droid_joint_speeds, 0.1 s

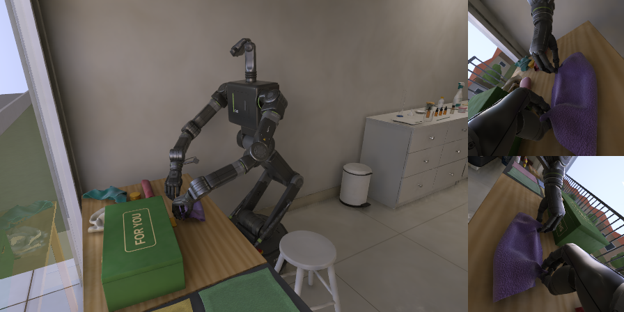R joints 52 8 -71 64 50 -39 -1, 535 86 733, 6 8 -99, 61 79 10, 2, tips 15 45 122, 21 63 127, 3 60 126, -13 53 122, -27 56 109. L joints 48 25 -31 41 82 -70 -83, 572 248 728, 2 -10 -100, -33 94 -10, 4, tips 15 -41 123, 23 -60 126, 4 -60 126, -13 -51 122, -27 -53 109. Torso joints 298. Base. Camera 1001 1274 1419, -53 -77 -35, -82 57 -1

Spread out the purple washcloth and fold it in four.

[0.02, -0.02, 0.01, -0.08, 0.13, 0.00, -0.09, 1.00, -0.005, -0.030, 0.012, 0.000, 0.014, 0.003, 0.000, 0.000, 0.000, 0.000, 0.000, 0.000, 0.000, 0.000, 0.000, 0.00, 0.00, 0.00, -0.01, 0.00, 0.00, -0.01, 1.00, -0.012, 0.092, 0.031, 0.005, -0.052, 0.021, -0.001, -0.030, 0.010, 0.000, -0.022, 0.000, 0.000, -0.011, 0.000, 0.000, 0.000, 0.000, 0.00]
